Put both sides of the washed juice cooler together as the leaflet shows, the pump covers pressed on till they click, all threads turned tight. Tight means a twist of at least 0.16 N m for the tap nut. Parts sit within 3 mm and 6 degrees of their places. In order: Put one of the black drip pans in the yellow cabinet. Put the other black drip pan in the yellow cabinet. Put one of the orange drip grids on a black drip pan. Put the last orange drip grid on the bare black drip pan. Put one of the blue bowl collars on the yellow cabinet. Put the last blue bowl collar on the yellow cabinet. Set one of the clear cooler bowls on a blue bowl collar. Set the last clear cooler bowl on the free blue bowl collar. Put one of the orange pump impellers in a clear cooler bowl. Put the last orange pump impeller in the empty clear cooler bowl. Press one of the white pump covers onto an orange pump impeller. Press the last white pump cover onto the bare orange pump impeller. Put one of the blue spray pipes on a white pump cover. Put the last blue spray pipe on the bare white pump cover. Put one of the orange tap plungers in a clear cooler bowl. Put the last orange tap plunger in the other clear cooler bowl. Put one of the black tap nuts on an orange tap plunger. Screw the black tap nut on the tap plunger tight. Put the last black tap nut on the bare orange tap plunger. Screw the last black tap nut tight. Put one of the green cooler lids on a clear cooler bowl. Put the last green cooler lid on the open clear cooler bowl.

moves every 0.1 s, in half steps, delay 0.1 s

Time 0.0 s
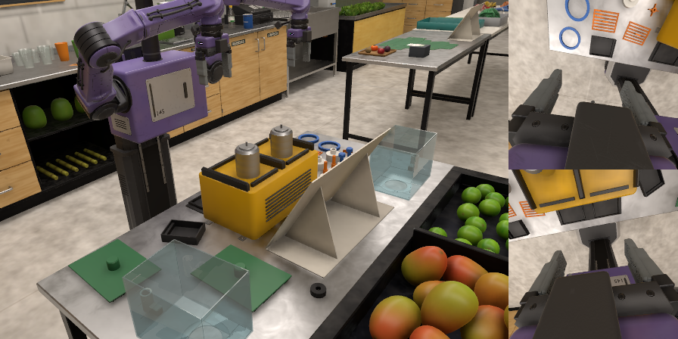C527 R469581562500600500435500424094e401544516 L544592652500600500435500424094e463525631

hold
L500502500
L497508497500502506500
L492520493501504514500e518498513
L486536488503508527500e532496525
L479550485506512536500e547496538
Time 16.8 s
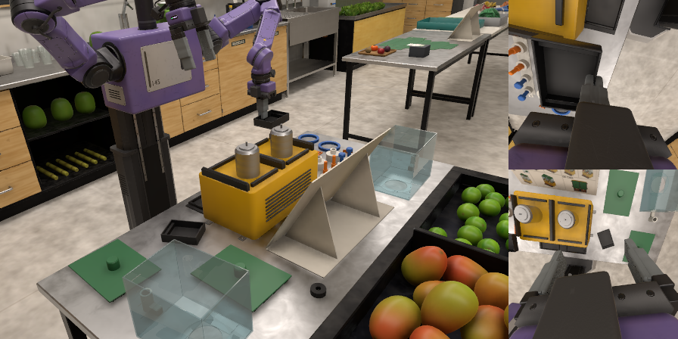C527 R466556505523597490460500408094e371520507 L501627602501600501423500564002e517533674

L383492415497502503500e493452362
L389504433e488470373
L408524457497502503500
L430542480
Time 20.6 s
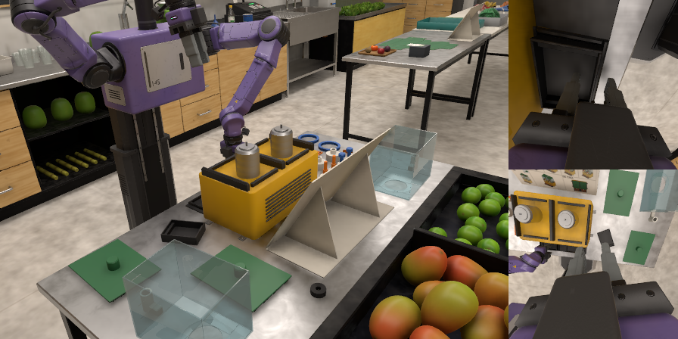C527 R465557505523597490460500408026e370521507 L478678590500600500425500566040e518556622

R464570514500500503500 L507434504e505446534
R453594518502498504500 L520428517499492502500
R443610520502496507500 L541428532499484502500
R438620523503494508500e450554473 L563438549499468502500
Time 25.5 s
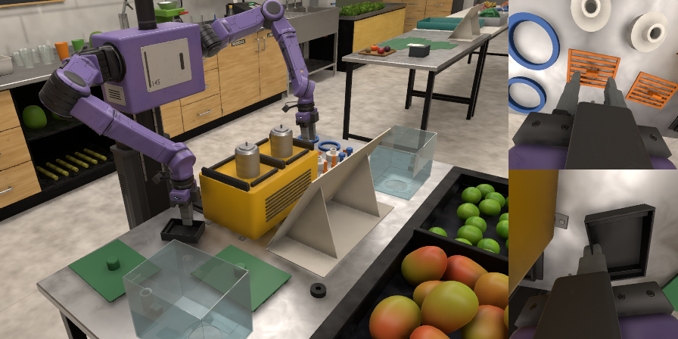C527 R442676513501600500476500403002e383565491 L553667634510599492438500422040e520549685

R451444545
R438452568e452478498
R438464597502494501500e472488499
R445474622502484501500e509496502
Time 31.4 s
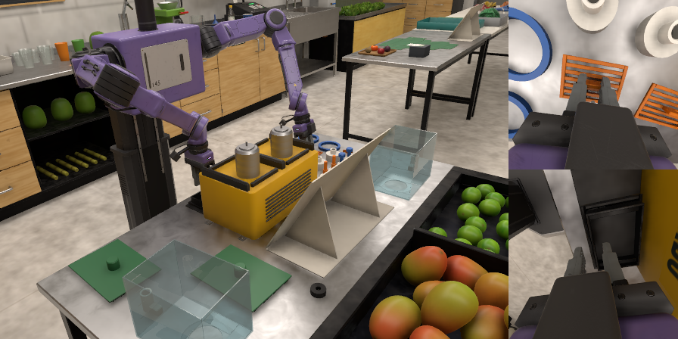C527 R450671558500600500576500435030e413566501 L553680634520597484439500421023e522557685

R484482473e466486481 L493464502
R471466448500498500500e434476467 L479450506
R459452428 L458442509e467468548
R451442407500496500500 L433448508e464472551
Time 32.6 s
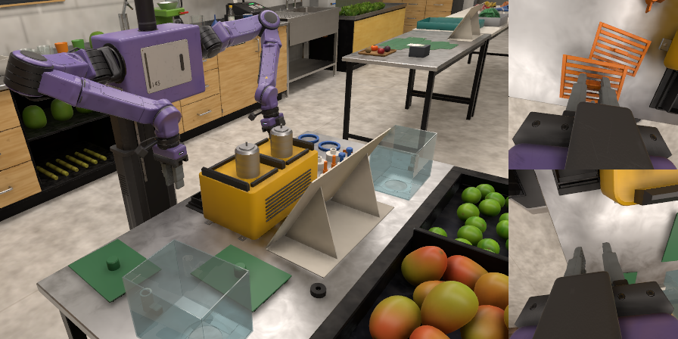C527 R435646515501600500579499439030e362554493 L517669623521597485437501422023e518560692

R491442363 L391486393497504500500
R491454360499494502500 L393480389
R493468362 L398474388497504503500
R493492373e492510501 L404468388
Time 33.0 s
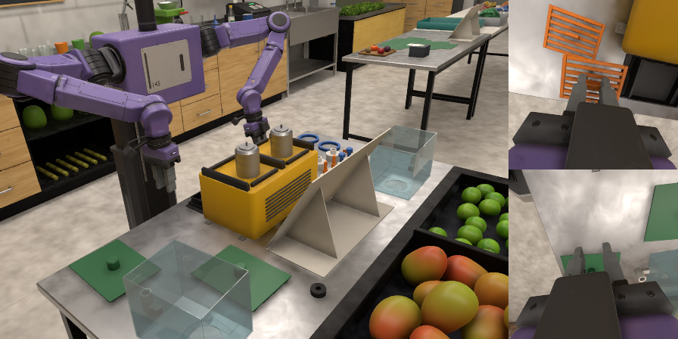C527 R433638494500600501581500441030e354555495 L501666606521597484436501423023e527559668

R496512391500498500500e505510497 L413464390499504502500
R497528424e514516493 L427462400
R499534452 L444466412
R500526476 L462484430
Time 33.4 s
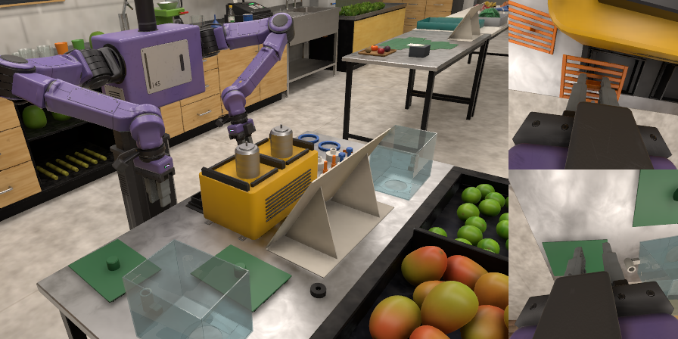C527 R432641479500600501582501442030e355557494 L489661591520597484435501424023e527557646

L475506449
L486526470
R500502500 L493534483
L497528492
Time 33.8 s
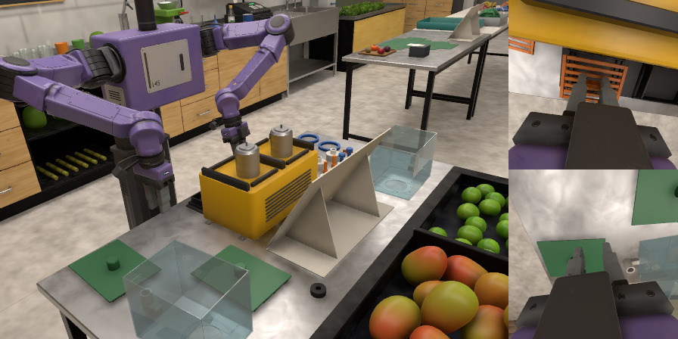C527 R432643478500600501582500442030e356557494 L485663584520597483435500424023e525559637

hold
hold
hold
hold
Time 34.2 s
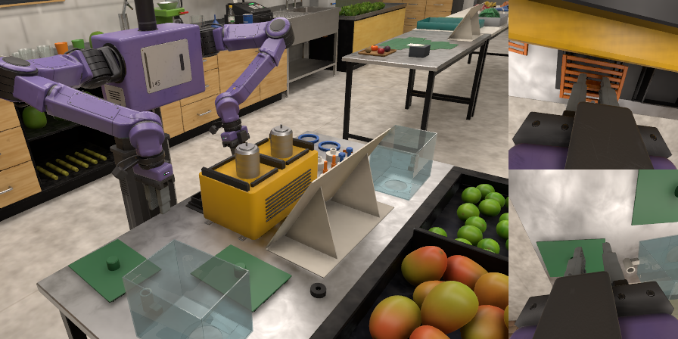C527 R432643478500600501582500442030e356557494 L485665584520597483435500424023e525560636

L501512498493502499500e503516508
L504524495487502497500e507530514
L504530495483500496500e507542517
L503528497480500496500
L500522500484500497500
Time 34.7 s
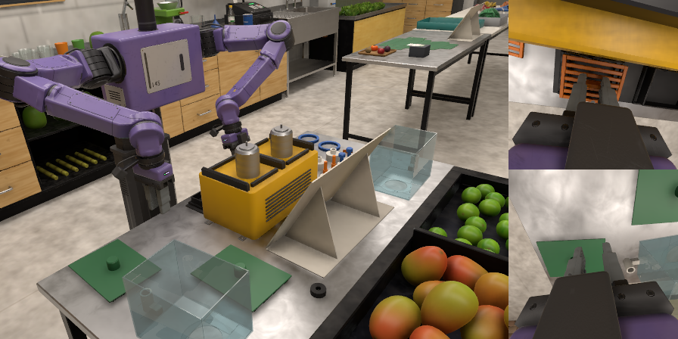C527 R432643478500600501582500442030e355557494 L486668583521595477435496424023e526565638

L499518502
L498512506
L499508510
L499508510503500500500
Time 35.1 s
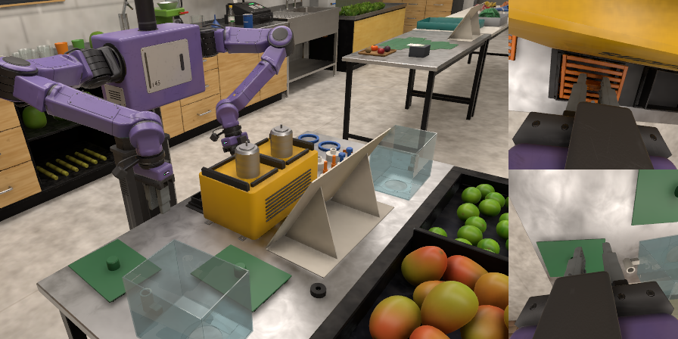C527 R432643478500600501582500442030e356557494 L486671583522593472435493425023e526568639

L500510506507500501500
L500512500513500503500
L500514497517500504500
L501512496517500504500
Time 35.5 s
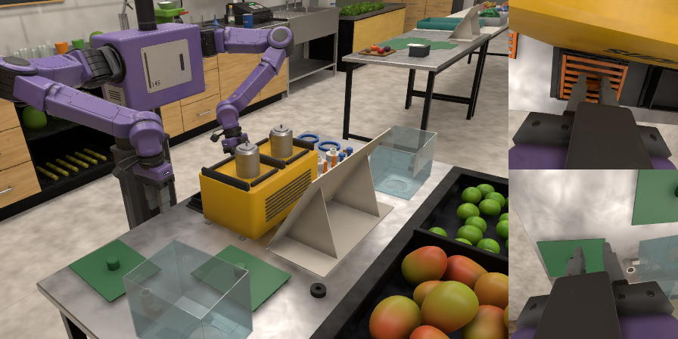C527 R432643478500600501582500442030e356557494 L485673584521595476434495425023e526568637

L500512494515500505500
hold
hold
hold
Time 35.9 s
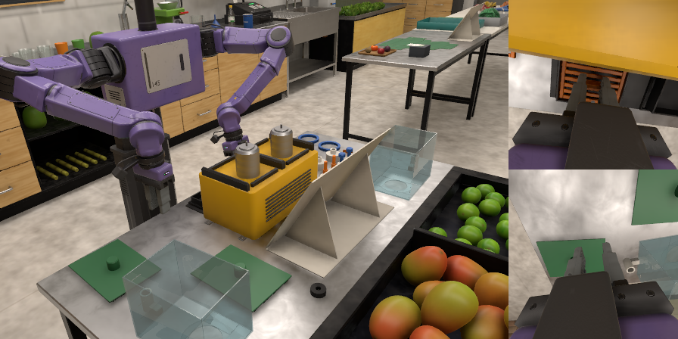C527 R432643478500600501582500442030e356557494 L485674583520597483435500424023e525567634

hold
hold
L500500500
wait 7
L500500500500500500517
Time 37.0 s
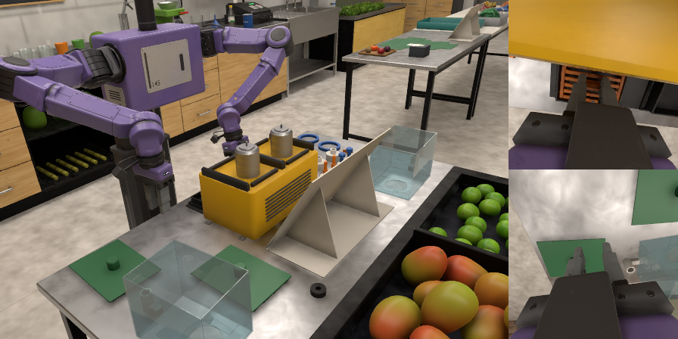C527 R432643478500600501582500442030e356557494 L485674583519597483435500424023e525567634

hold
hold
hold
L500496500
L500482500
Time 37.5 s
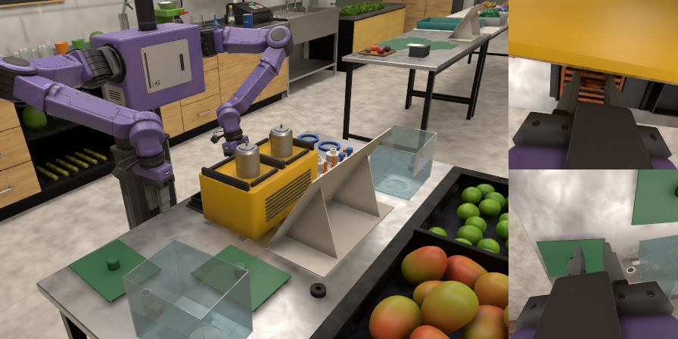C527 R432643478500600501582500442030e356557494 L485674583519597483435500424040e525567634

L502464501
L506446505
L513436516
L529440533500502500500
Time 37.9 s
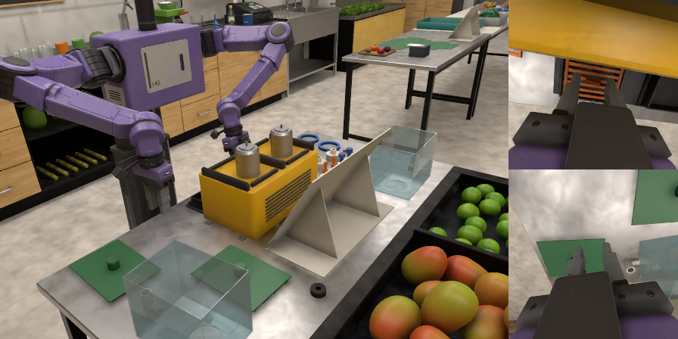C527 R432643478500600501582500442030e356557494 L486667584519597483435500424040e525562637

L546454553500504500500e513460595
L567474576500506500500e513474632
L583490593500508500500
L593500601500508500500
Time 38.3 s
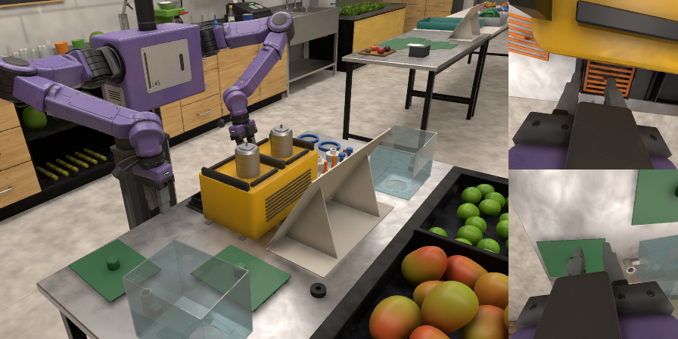C527 R432643478500600501582500442030e356557494 L496661594519597482432500426040e527556654

L596504596500508500500
L602502578501508498500
L605502556501508498500
L605508535501508498500e477502570
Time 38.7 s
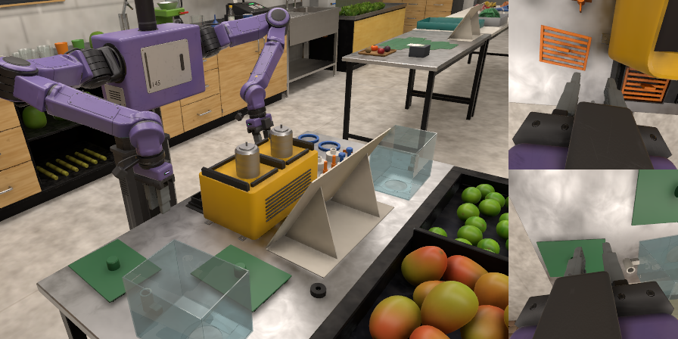C527 R432643478500600501582500442030e356557494 L511662607518597481429500430040e524555678

L596518520e488504535
L573530510502504501500e499510507
L547532506
L524526502
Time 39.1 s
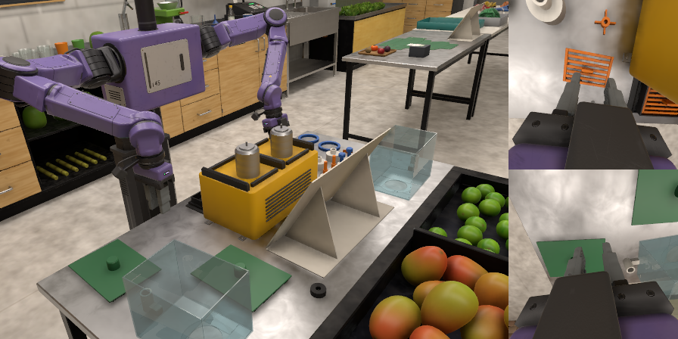C527 R432643478500600501582500442030e356557494 L524665609517597481427500432040e523556682

hold
hold
hold
hold
L502510501
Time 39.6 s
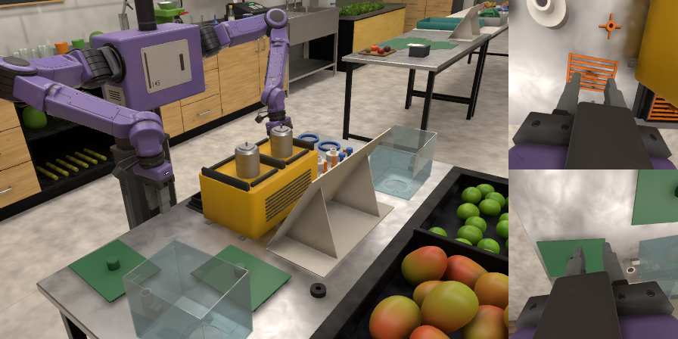C527 R432643478500600501582500442030e356557494 L525667609517597481427500432040e523557681

L502522501
L502540501
L502550501500500497500
L500552500
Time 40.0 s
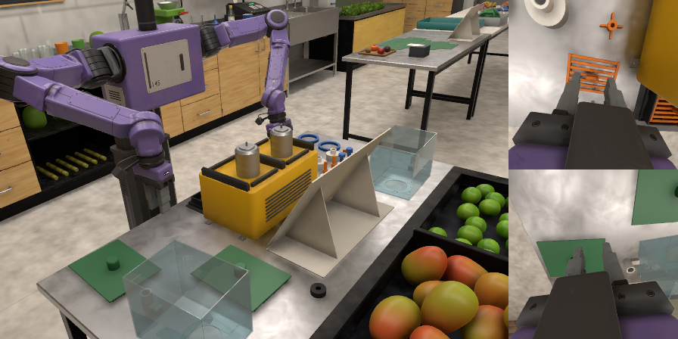C527 R432643478500600501582500442030e356557494 L526671609517597482427500432040e525559678

L500546500
L499536502
L500528500
L500518500
